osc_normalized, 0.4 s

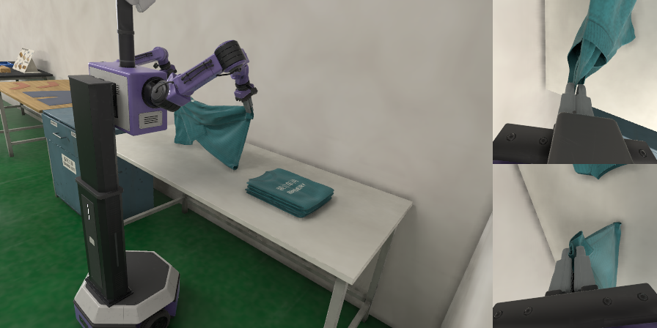R 538 -273 347, 44 -3 -90, -90 5 -44, 7. L 578 388 350, 44 -3 -90, -89 6 -44, 4. Base. Camera -669 -1258 696, 72 58 -38, 65 -75 9

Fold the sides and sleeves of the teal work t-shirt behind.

[0.331, -0.026, 0.297, -0.010, -0.186, 0.038, 0.84, 0.243, -0.021, 0.297, -0.011, -0.186, 0.034, 0.92, 0.000, 0.000, 0.000]
